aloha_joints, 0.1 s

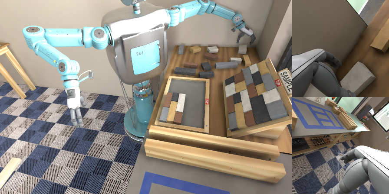R joints 58 112 -60 133 59 -54 66, 380 -475 164, 0 0 -100, 91 -42 0, 96, tips 15 -12 123, 21 106 124, 4 106 125. L joints 94 106 -113 58 106 -29 -16, 231 841 65, -12 15 -98, -79 -62 0, 78, tips 15 -1 124, 21 -93 126, 4 -93 125. Torso joints 259. Base. Camera 1003 -420 715, -68 30 -67, 48 87 -10
[1.648, 1.846, -1.974, 1.011, 1.852, -0.505, -0.287, 0.81, 0.015, -0.001, 0.124, 0.021, -0.093, 0.126, 0.004, -0.093, 0.125, 1.019, 1.948, -1.044, 2.324, 1.033, -0.936, 1.152, 1.00, 0.015, -0.012, 0.123, 0.021, 0.106, 0.124, 0.004, 0.106, 0.125, 0.259, 0.000, 0.000, 0.000]

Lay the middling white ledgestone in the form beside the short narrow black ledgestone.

[1.694, 1.815, -2.093, 0.976, 1.935, -0.445, -0.344, 0.71, 0.015, -0.007, 0.124, 0.021, -0.089, 0.126, 0.004, -0.088, 0.125, 1.019, 1.946, -1.043, 2.324, 1.032, -0.938, 1.152, 1.00, 0.015, -0.012, 0.123, 0.021, 0.106, 0.124, 0.004, 0.106, 0.125, 0.259, 0.000, 0.000, 0.000]
